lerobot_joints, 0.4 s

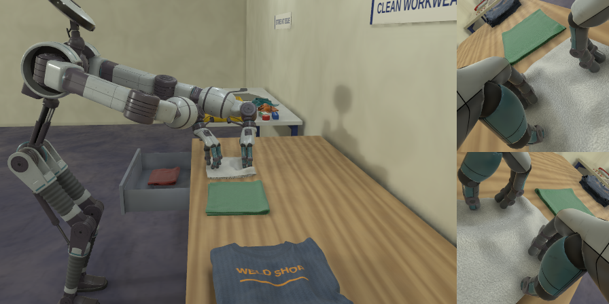R joints 99 34 -97 100 44 -102 130, 733 -162 826, 2 -3 -100, 49 -87 3, 42, tips 21 27 153, 30 89 155, 6 90 154. L joints 101 -12 -101 9 137 -67 -85, 892 -170 826, 0 -4 -100, 5 100 -4, 42, tips 20 -27 153, 30 -89 155, 6 -89 155. Torso joints 466. Base. Camera 674 -1940 1417, 7 95 -29, 100 -8 0
{"right_j1.pos": 98.8, "right_j2.pos": 34.2, "right_j3.pos": -97.0, "right_j4.pos": 99.8, "right_j5.pos": 44.1, "right_j6.pos": -101.9, "right_j7.pos": 129.6, "right_grip.pos": 35, "right_thumb_x.pos": 21.3, "right_thumb_y.pos": 26.9, "right_thumb_z.pos": 153.3, "right_index_x.pos": 30.0, "right_index_y.pos": 89.5, "right_index_z.pos": 154.5, "right_middle_x.pos": 5.7, "right_middle_y.pos": 89.5, "right_middle_z.pos": 154.3, "left_j1.pos": 100.6, "left_j2.pos": -12.0, "left_j3.pos": -101.3, "left_j4.pos": 9.3, "left_j5.pos": 136.5, "left_j6.pos": -66.7, "left_j7.pos": -84.7, "left_grip.pos": 35, "left_thumb_x.pos": 20.2, "left_thumb_y.pos": -26.9, "left_thumb_z.pos": 153.1, "left_index_x.pos": 30.0, "left_index_y.pos": -88.8, "left_index_z.pos": 154.7, "left_middle_x.pos": 6.1, "left_middle_y.pos": -89.0, "left_middle_z.pos": 154.7, "t1.pos": 466.2, "forward.pos": 0.0, "left.pos": 0.0, "turn_left.pos": 0.0}

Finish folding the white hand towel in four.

{"right_j1.pos": 98.8, "right_j2.pos": 34.1, "right_j3.pos": -97.1, "right_j4.pos": 99.7, "right_j5.pos": 44.0, "right_j6.pos": -101.9, "right_j7.pos": 129.6, "right_grip.pos": 27, "right_thumb_x.pos": 21.3, "right_thumb_y.pos": 32.9, "right_thumb_z.pos": 153.3, "right_index_x.pos": 30.0, "right_index_y.pos": 84.5, "right_index_z.pos": 154.5, "right_middle_x.pos": 5.7, "right_middle_y.pos": 84.6, "right_middle_z.pos": 154.3, "left_j1.pos": 100.5, "left_j2.pos": -12.1, "left_j3.pos": -101.3, "left_j4.pos": 9.0, "left_j5.pos": 136.5, "left_j6.pos": -66.6, "left_j7.pos": -84.9, "left_grip.pos": 27, "left_thumb_x.pos": 21.4, "left_thumb_y.pos": -32.0, "left_thumb_z.pos": 153.1, "left_index_x.pos": 30.0, "left_index_y.pos": -84.0, "left_index_z.pos": 154.7, "left_middle_x.pos": 6.1, "left_middle_y.pos": -83.8, "left_middle_z.pos": 154.6, "t1.pos": 465.7, "forward.pos": -0.1, "left.pos": 0.1, "turn_left.pos": 0.0}
